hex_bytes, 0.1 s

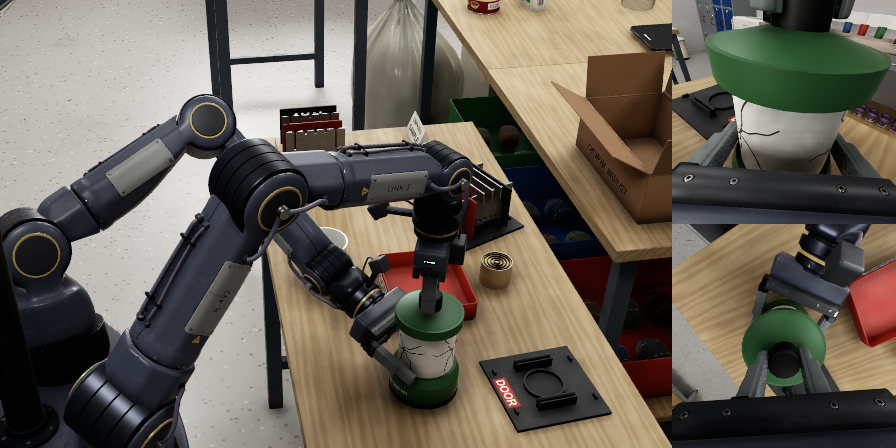R 150 892 1095, 0 100 0, 22 0 98, 34. L 155 1014 1091, 72 30 -63, -65 -1 -76, 100. Base. Camera 1920, 0 57 82, 100 -1 0

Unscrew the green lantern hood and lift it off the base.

8037FC7FD7FE802556FFF8008008008008008001E4800800800
